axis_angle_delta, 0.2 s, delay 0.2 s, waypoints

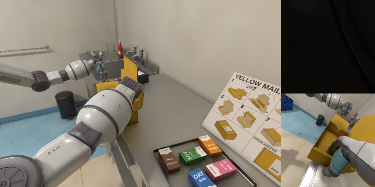R 757 -94 25, 0 -4 -100, 8 100 -4, 62, tips 22 17 153, 30 100 154, 5 99 154. L 759 307 118, 0 -79 -61, 0 61 -79, 34, tips 21 -31 153, 30 -85 154, 6 -85 155. Base. Camera 579 -737 523, 36 81 -46, 91 -41 -2

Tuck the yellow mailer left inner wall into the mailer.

right position: 0.0 -0.1 -1.2; rotation: -0.99 0.08 0.07 1.0; gripper: 6.6; thumb: 0.0 0.0 0.0; index: 0.0 0.6 0.1; middle: 0.1 0.1 0.1
left position: 0.3 1.9 -5.8; rotation: -0.98 0.18 0.07 3.0; thumb: 0.0 -0.1 0.0; index: 0.0 0.0 0.0; middle: 0.0 0.0 -0.1
base: 0.0 0.0 0.0
